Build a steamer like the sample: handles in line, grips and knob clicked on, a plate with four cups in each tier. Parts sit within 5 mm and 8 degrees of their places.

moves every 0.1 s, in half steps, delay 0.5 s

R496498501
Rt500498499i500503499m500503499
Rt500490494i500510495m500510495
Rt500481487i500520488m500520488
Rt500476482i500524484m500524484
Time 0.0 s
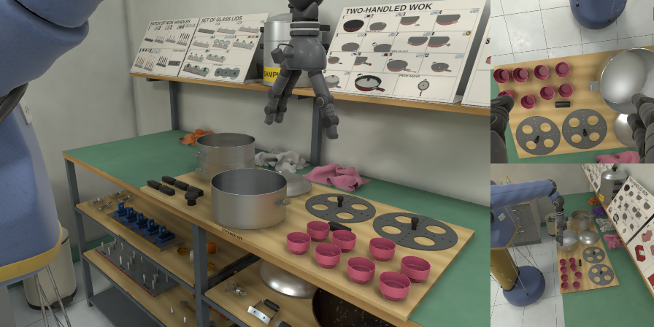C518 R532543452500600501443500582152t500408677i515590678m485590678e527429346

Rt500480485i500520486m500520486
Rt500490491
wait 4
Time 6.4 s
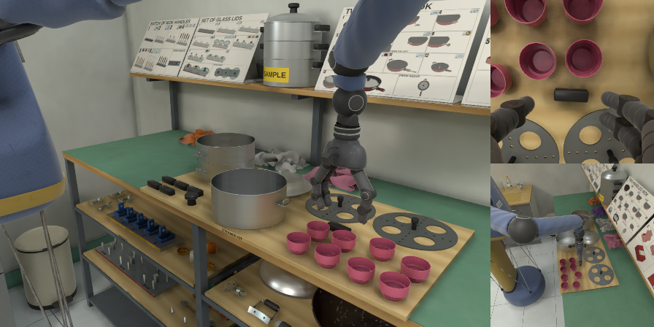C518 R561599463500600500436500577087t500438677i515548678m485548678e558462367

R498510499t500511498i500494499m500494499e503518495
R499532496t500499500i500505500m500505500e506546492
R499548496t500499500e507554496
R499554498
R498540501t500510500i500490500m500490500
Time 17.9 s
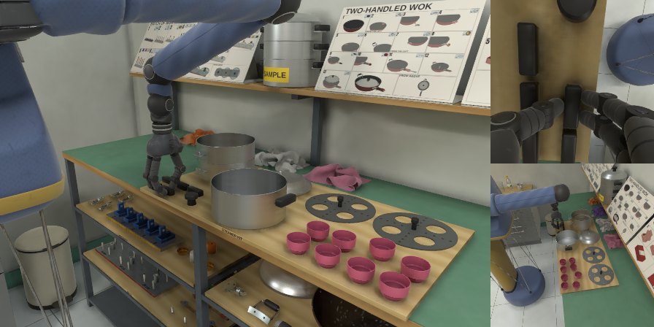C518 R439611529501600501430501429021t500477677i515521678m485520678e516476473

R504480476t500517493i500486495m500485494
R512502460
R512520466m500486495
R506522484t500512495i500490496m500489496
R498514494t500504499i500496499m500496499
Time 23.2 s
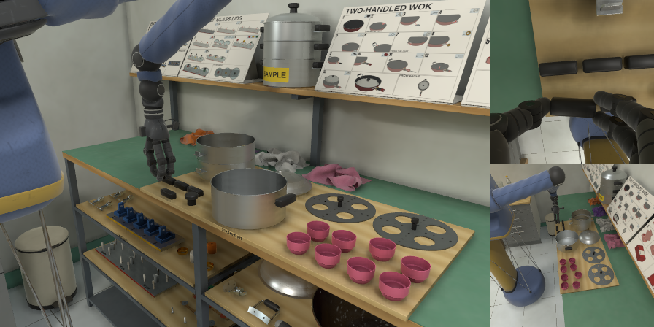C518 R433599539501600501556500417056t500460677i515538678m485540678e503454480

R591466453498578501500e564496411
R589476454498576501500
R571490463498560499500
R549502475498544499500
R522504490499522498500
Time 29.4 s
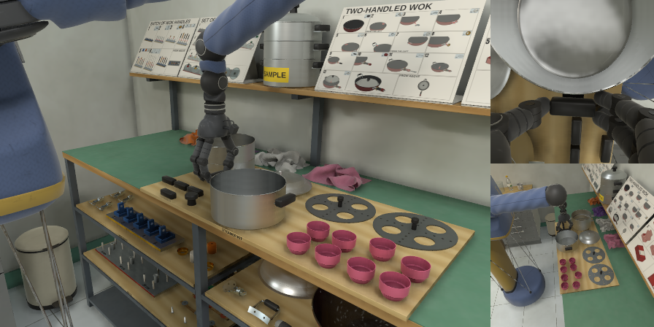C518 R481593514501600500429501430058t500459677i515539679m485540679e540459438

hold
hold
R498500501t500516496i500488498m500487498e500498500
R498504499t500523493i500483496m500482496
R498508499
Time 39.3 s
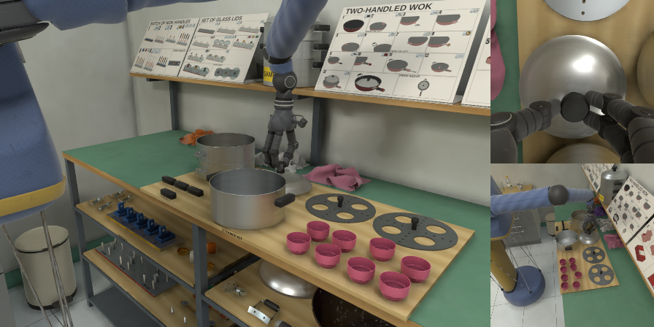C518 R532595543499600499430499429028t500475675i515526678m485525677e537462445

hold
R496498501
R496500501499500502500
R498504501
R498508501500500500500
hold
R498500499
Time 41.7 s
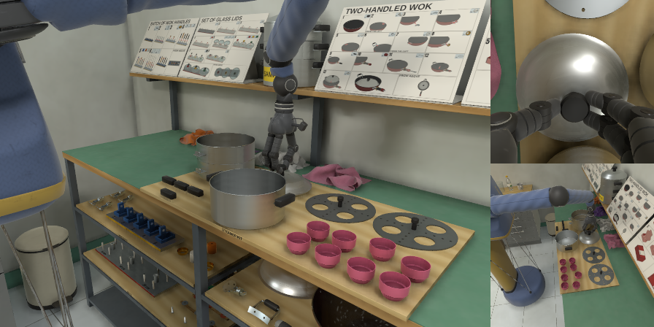C518 R532598543498600499430498429028t500475675i515526677m485525677e537465446

R498510499
R498498499
R498490499
R498484499
R495482497
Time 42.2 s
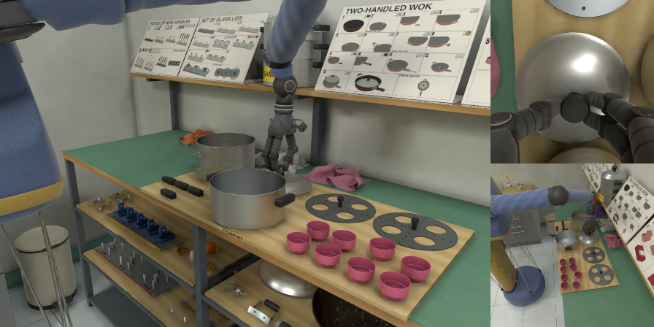C518 R532598543498600499430498429028t500475675i515526677m485525677e536465447

hold
hold
hold
hold
R498504501
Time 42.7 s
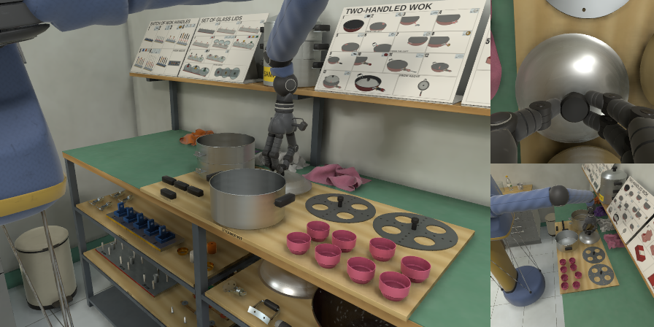C518 R532597544498600498430498429028t500475675i515526677m485525677e537464446

R498508499t500522491i500482494m500482494
R496506499t500508498i500494499m500494499
Rt500499500i500501500m500501500
Rt500498500i500502500m500502500
Rt500497500i500503500m500503500
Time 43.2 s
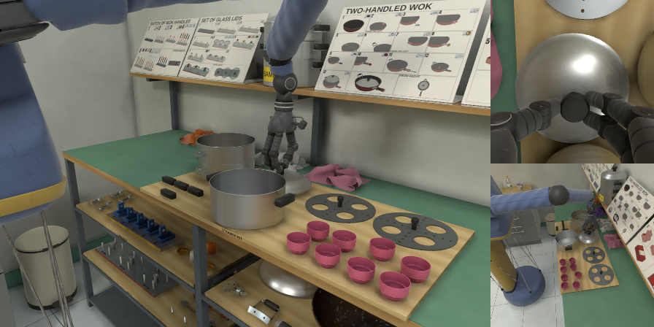C518 R532597543498600499430498429028t500475675i515526677m485525677e537463445

Rt500497500i500504500m500504500
Rt500497500
Rt500497500
Rt500497500m500502500
hold
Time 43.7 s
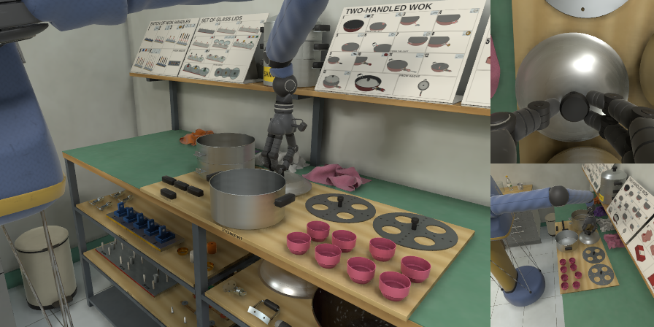C518 R532598543498600499430498429033t500472676i515528678m485527678e537464446

R498492501
R498476501t500499501i500501500
R496454501t500495501i500505500m500505500
R484428508t500487500i500513500m500513500
R466412519t500479500i500520500m500521500e482452511
R440420539t500474500i500525500m500526500e469458531
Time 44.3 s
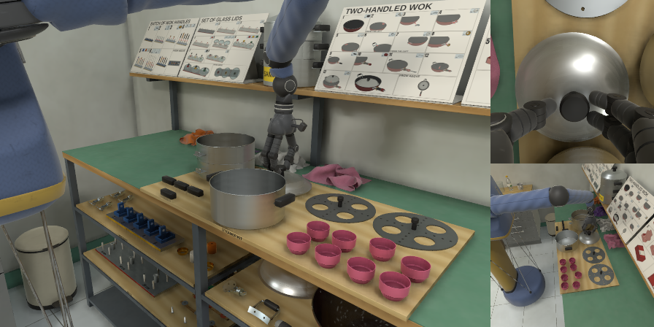C518 R532598543498600499430498429042t500467676i515532678m485532678e537464446

R422436551499500498500t500473500i500528500m500527500e459470548
R414450560499500498500t500474500i500528500m500527500
R413456562t500478500i500524500m500524500
R410464559502500499500t500485500
R408470559t500491499
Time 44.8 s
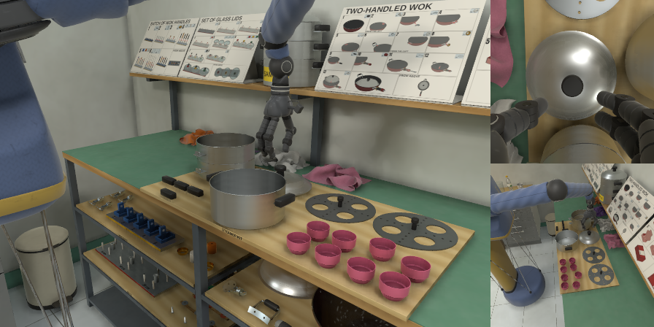C518 R527582546498600499430498429072t500452677i515546678m485547678e536456445

R409478561501500498500t500495500
R412488560e437504566
R429500545t500501500e448510555
R450506532t500501500e466512536
R475504515
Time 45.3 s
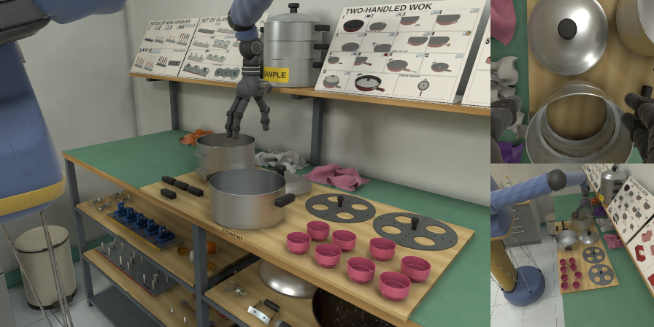C518 R504570563500600500430500429143t500417677i515582679m485583678e524449459

R493500504
R498498499
hold
R496500499
R496514501
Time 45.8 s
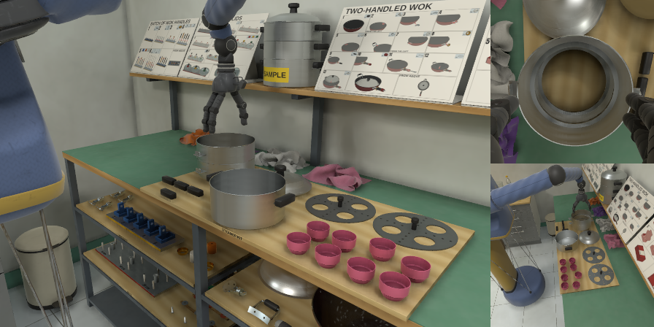C518 R486569576501600500430501429146t500415677i515583678m485584678e510449473

R498532501
R498550499
R498558499
R498552499
R498538499t500496500i500505500m500505500
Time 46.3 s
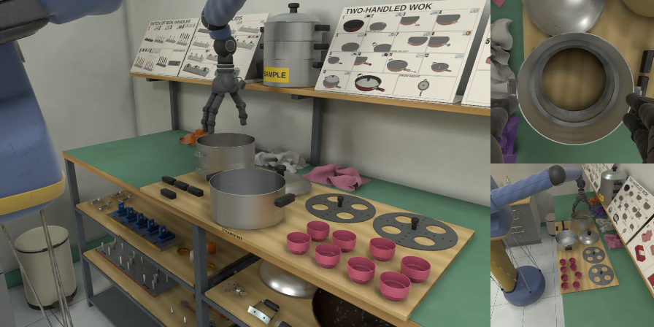C518 R486570576500600501430501429146t500415677i515583678m485584678e509450474

R497524497t500491498i500514496m500513496
R498512499t500483493i500515494m500515494
R498506501t500483492i500511495
R498506501t500485492i500508496m500508496
R498508501t500482490i500510495m500510495
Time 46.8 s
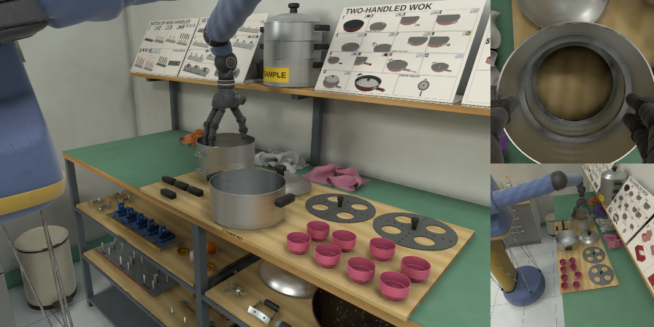C518 R486583576500600500430500429146t500415677i515583678m485584678e510458476

R498510501t500483491i500511495m500511495
R498510501t500484492i500513494m500513494
R498506501t500485492i500515493m500515493
R498488501t500486493i500516492m500516492
R498464494500502500500t500486494i500517492m500517492
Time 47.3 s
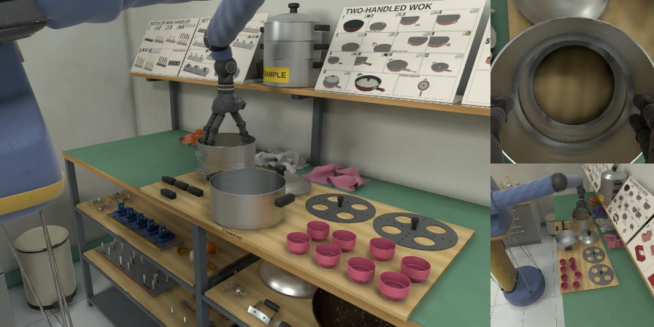C518 R486586575500600501430501429152t500410675i515592676m485592676e511461476

R503438470500516500500t500487495i500517491m500517491
R507426440500530500500t500488495i500518490m500518490e543462450
R516444411500544500500i500517490m500517490e560472430
R522466395498554501500i500517490e570490420
R525476390499558502500m500517491e563478417
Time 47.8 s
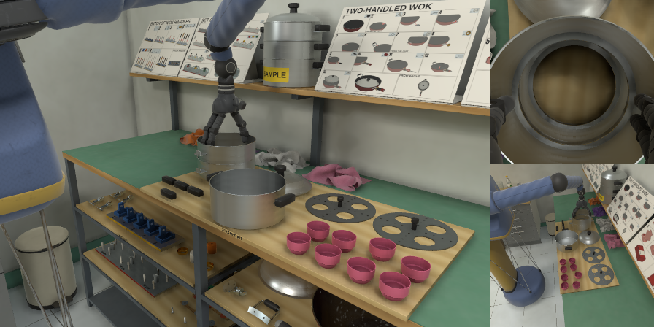C518 R486586575501600501430501429152t500411675i515593676m485593676e511461476

R523478391499558502500i500516490m500516490e554466415
R521476389498558501500
R519476390496556501500
R521474389497558503500i500516491m500516491e543472410
R523476391499558502500t500482493e536462408
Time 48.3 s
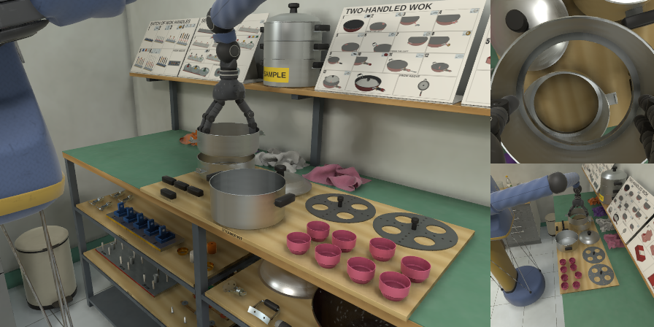C518 R490573555501600502408502460152t500416677i515598674m485598673e524453460

R523474389498558501500t500481492e540480401
R522478387496556501500e542500398
R521484391497556503500t500479491e538506399
R521490397499554502500m500514492e527492404
R516500417498542501500t500478491e512476429
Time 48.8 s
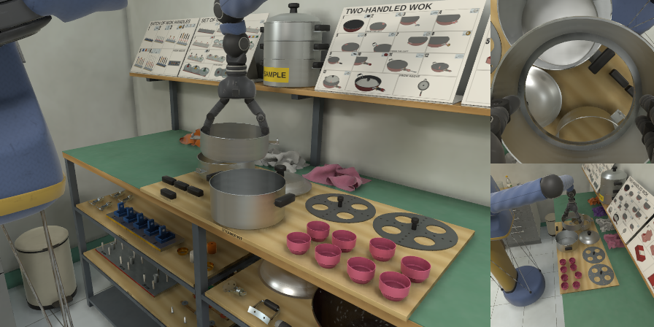C518 R497567525501600502401501515152t500417677i515600672m485600672e539446434

R508506442498530501500t500477490i500514491e506486453
R502502475498514501500
R498498494498504501500t500476489
R498496501t500476489
Ri500516491
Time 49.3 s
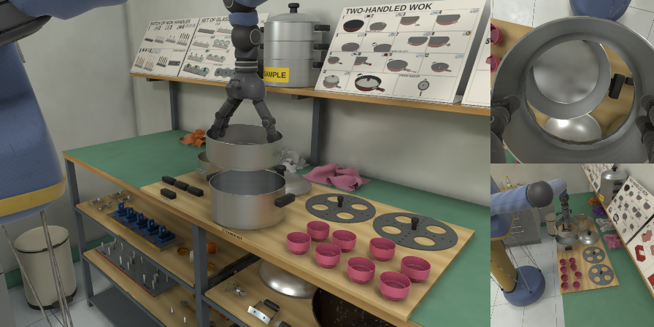C518 R503564495501600502422499562152t500417678i515600673m485600673e548442406

Rt500476489m500516490
Rm500517490
Rt500475488i500517490
Rt500475488m500517489
Ri500518490m500518489
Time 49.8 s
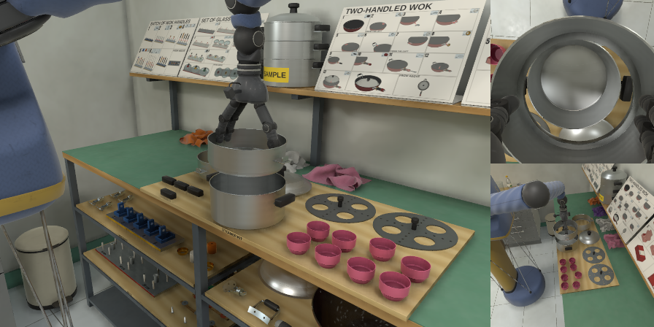C518 R504565490501600501429500570152t500416677i515598673m485598674e549440400

Rt500475488
Rt500475488m500519489
Ri500519489
Rm500519488
Ri500520488m500520488
Rt500474488
hold
Rm500520488
Ri500520488
Ri500521487m500521487
Rt500473487
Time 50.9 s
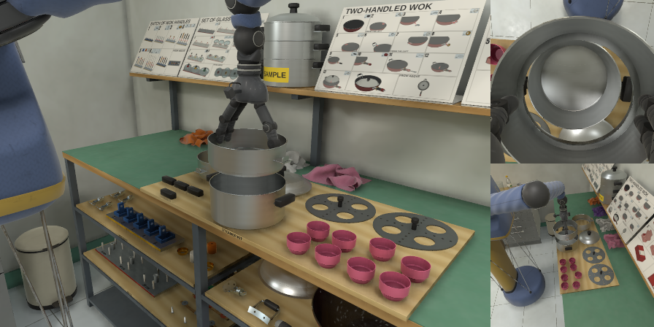C518 R504565490501600501428500570152t500415677i515598674m485598673e549440400

hold
Ri500521486
Rm500522487
Rt500472487i500522486
Ri500522486
Rm500522486
Rt500471486i500522486m500522486
Rt500470485
hold
Rt500469485m500522485
Ri500523486
Rt500468484m500523485
hold
Rt500467483i500523485
hold
Rt500466482
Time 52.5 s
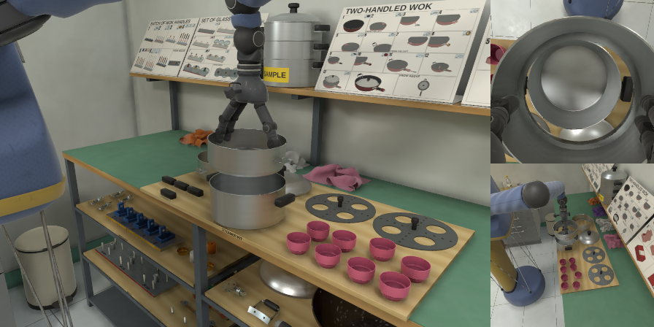C518 R504565490501600501428500570152t500416677i515599673m485599673e549440400

Ri500524484m500524485
R496510501498500499500t500466482
R497530503497500495500t500465481m500524484
R497544503496500493500
R498546501497500495500m500525484
R498536499t500465481i500525483m500526483
R498524499i500526483e502516508
R498516499i500526483
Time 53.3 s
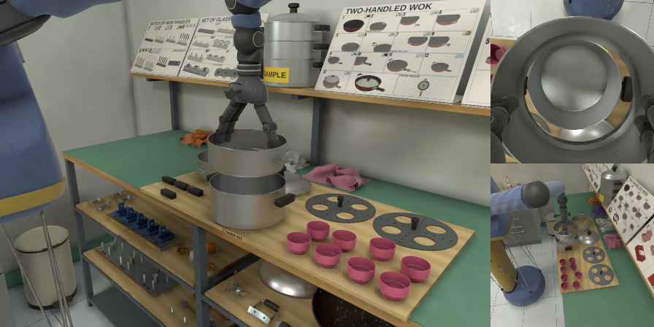C518 R504566490501600500428500570152t500416677i515598674m485598674e549440401

R496514499t500468484i500522487m500522487
R494508502t500466482i500524485m500524484
R495500503t500468485i500521488m500521488
R495498503i500520488m500520488
R495498503i500520488
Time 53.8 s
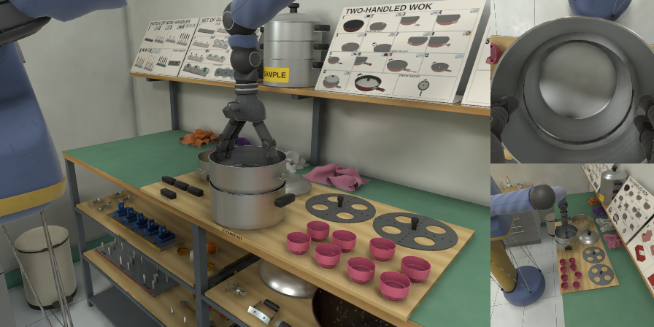C518 R505578490504600498429505570152t500415677i515598673m485598674e549446408

R495500503t500477489i500515492m500514493
Rt500495496i500495501m500493501
Rt500499498i500489503m500493502
R496500501497500497500t500501498i500488502m500491501
Rt500504500i500491502m500492501
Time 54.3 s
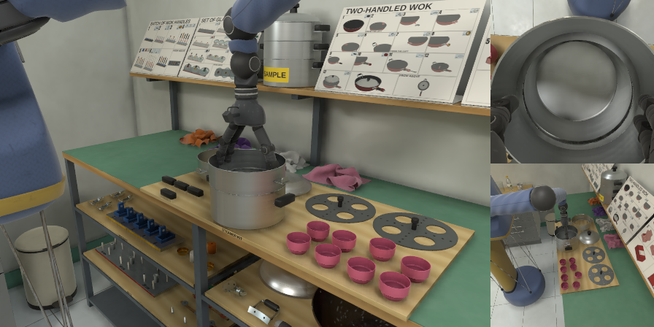C518 R504580491504600498428504570152t500414679i515597675m485597675e550448409

Rt500508503i500492503m500491503
Rt500499500i500499500m500498500
Rt500503501i500495501m500495501
Rt500511503i500490502m500489502
Rt500499500i500501500m500499500
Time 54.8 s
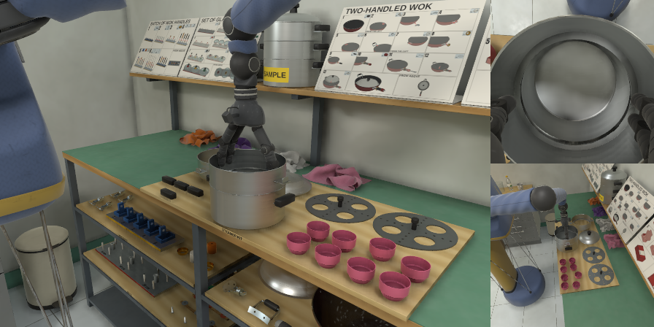C518 R504580491504600498428504570152t500412676i515587677m485589677e549448410

Rt500497498i500505499m500504499
hold
hold
hold
hold
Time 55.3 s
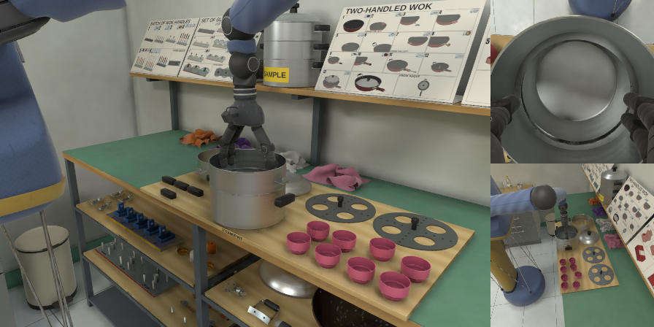C518 R504580491505600498428505570138t500419678i515578679m485579679e549447410

R496472501
R501444502t500506500i500497500m500496500
R515420502t500514500i500489500m500488500e494456470
R536414505i500489500m500488500e496452460
R573446510501500502500i500489500m500489500e503482458
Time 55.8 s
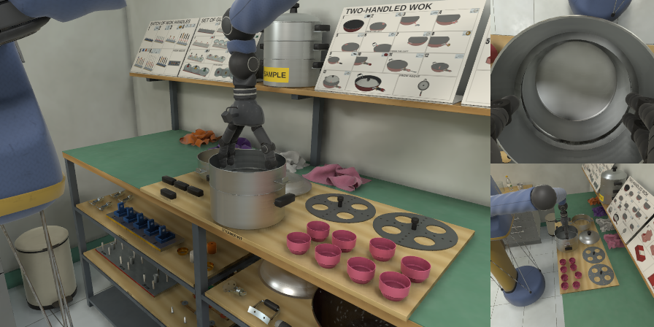C518 R504580491505600498428505570144t500416676i515583678m485583678e549447410

R605488516t500504500i500489500m500489500e512508460
R622510516501500502500t500503500i500489500m500488500e513520470
R621514518502500501500t500505500i500489500m500488500e512520476
R616520517t500507500i500489500m500488500e511524487
R614530516502500499500t500508500i500489500m500488500e512532497
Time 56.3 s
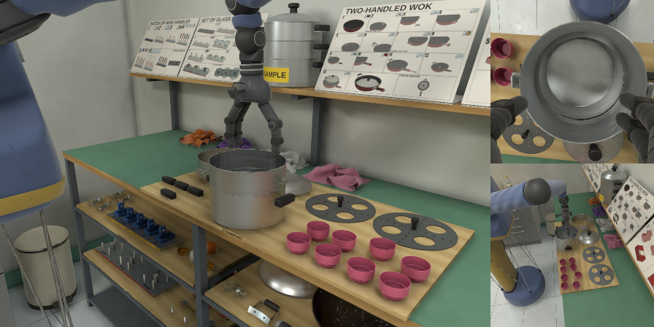C518 R510563492505600498428504569121t500429676i515573679m485572678e548438404

R603552514502500499500t500509500i500489500m500488500e512544507
R594572513t500509500i500489500m500488500e512552515
R584584511502500499500t500509500i500488500m500488500e510556522
R575586511t500509500i500488500m500488500
R556572508t500511500i500488500m500488500
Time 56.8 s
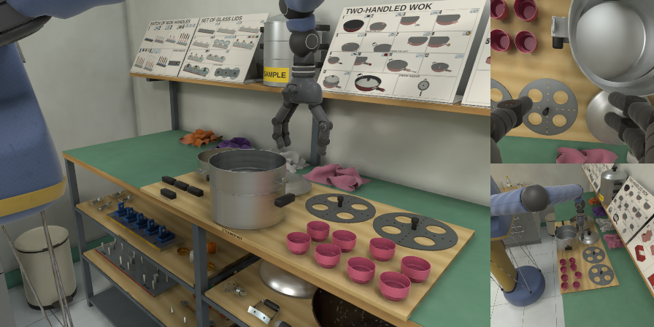C518 R543568497501600499428502569097t500436677i515557678m485555678e551442397

R536550505503500497500t500512500i500487500m500488500e509554510
R515524502t500512500i500487500m500488500e508538498
R502506499t500512500i500488500m500495500
Rt500512500i500494500m500495500
Rt500512500i500496500m500496500
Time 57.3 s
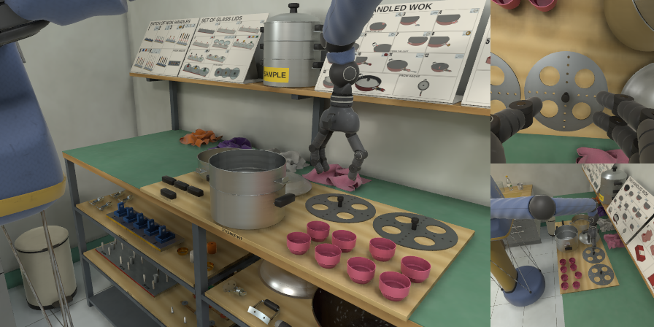C518 R568588500499600499428500569067t500449677i515540679m485537678e553454401

Rt500501499i500498499m500498499
Rt500508498i500491498m500491498
R498500499t500504500i500499500m500499500
R498512499t500503501
R498526501t500502501
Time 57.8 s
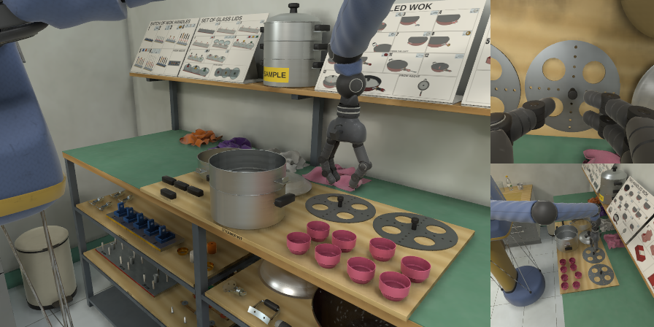C518 R571593500500600501428500569035t500467677i515524679m485525678e554461402

R498538501i500502500
R498546499
R498544499
R500534500t500504500i500496500m500496500
R498518499t500505500i500495500m500495500
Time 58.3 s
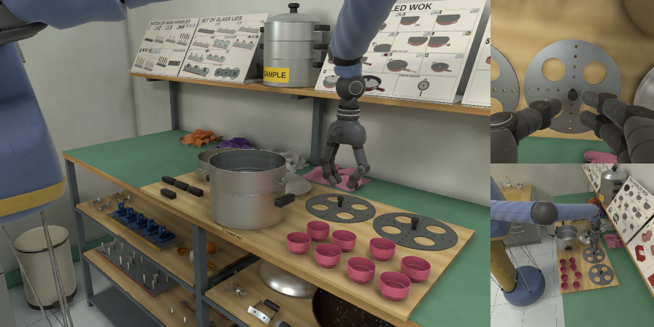C518 R572595500500600501428500569025t500474677i515521678m485521678e555462402

Rt500505500m500495500
Rt500505500i500495500m500495500
Rt500505500i500495500m500495500
Rt500505500i500495500m500495500
Rt500502500i500495500m500495500
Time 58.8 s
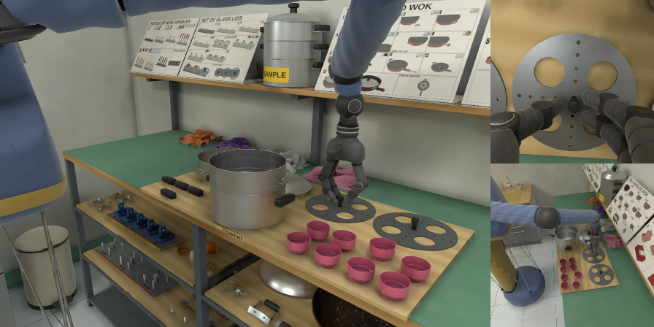C518 R572607500500600500428500569021t500477677i515521678m485521678e555469404

Rt500499500i500495500m500499500
Rt500502499i500499499m500499499
Rt500506498i500498499m500496499
Rt500510497i500496498m500494498
Rt500508497
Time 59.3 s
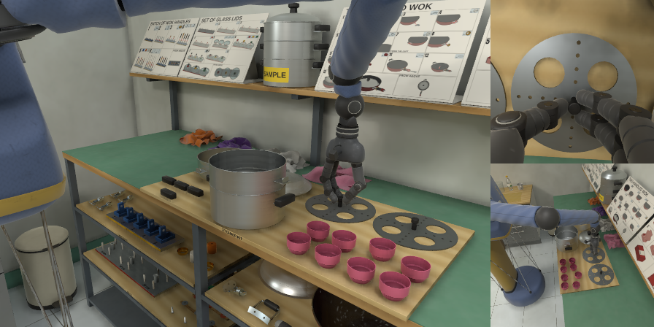C518 R572607500500600501428500569007t500484677i515514678m485514678e555470404

R496492501t500507497i500495498
R496472501t500507497e497486505
R494446500e497470497
R482412494t500508497i500494498m500493497e496454486
R468390490t500509497e496444476
R460378490t500509496i500493497m500492497e493438475
R453382487
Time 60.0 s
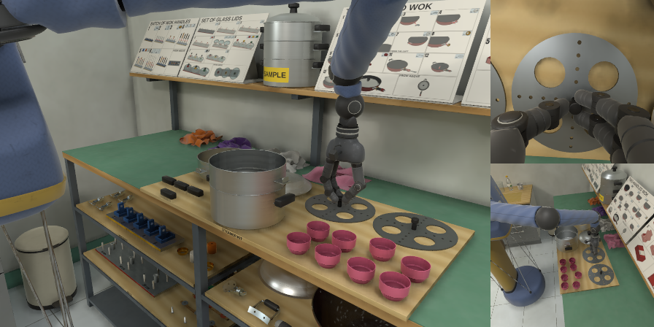C518 R572607500500600501428500569004t500486676i515512678m485513678e555470404

R443390486
R429402481
R411426476e492460477
R395448472e493468481
R384466468496498501500e496482486
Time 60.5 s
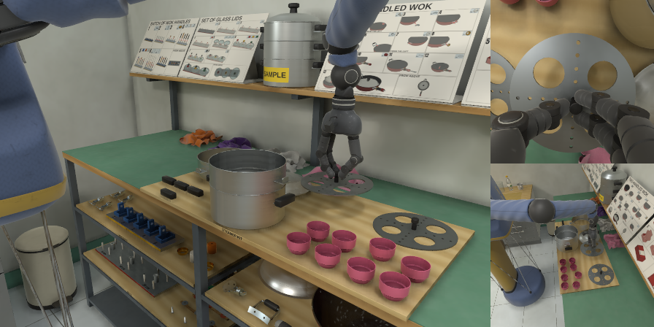C518 R566584498501600501428500569003t500486676i515512678m485512678e554455397

R380480467e498492494
R382490467e499496496
R384498468
R407506475
R433508482e503508505
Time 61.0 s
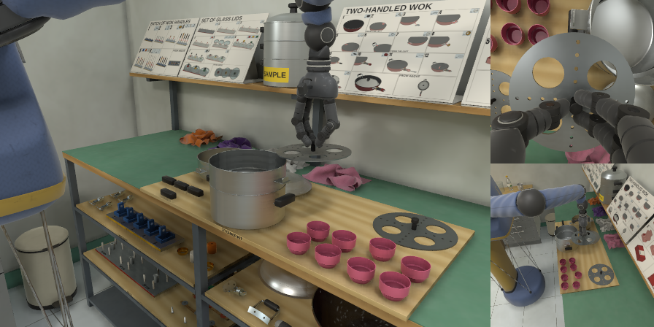C518 R546562493501600501428500569003t500486676i515512678m485512678e552442389

R464504491e502504501
R487500497e502506499
R496498501501500502500e502504493
hold
hold
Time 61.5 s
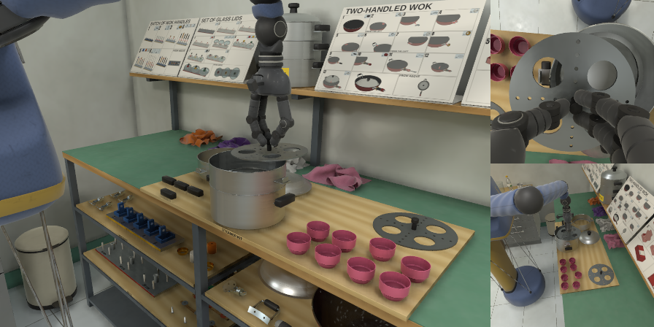C518 R516560484502600500427501569003t500486676i515512678m485512678e551440389

R483498513501500502500
R468504527503502503500
R460514537505502505500
R462526535505502505500
R475546521e508534521
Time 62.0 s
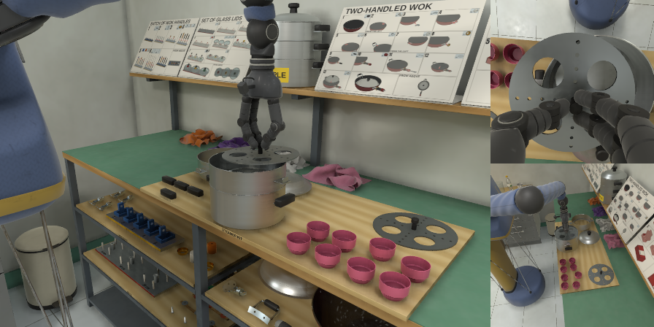C518 R512561483501600501427500569003t500486676i515512678m485512678e551440389

R489558507e509536512
R496560499e510542508
R497552497502500499500e509538504
R498538499e507530502
R496524501m500493497e506520498
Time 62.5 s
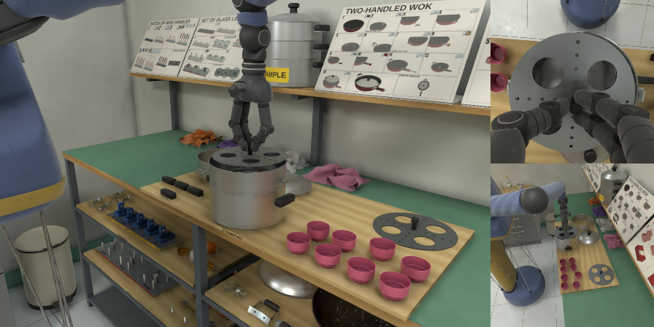C518 R505565490497600503428496570003t500486676i515512678m485512678e552444396

R496510499t500504498i500497499m500497498
R498500499t500497500i500504500m500504500
Rt500491500i500509500m500509500
Rt500491501i500510501m500510501
Rt500493501i500509501m500508500
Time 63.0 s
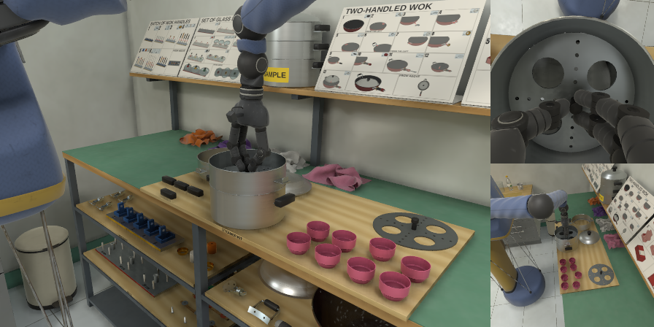C518 R504580491497600504428495570003t500486676i515512678m485512678e553453400

Ri500504500m500503500
Rt500499500i500501500
R496494501i500499500
R496476501
R499454496500498500500t500496500i500504500m500504500
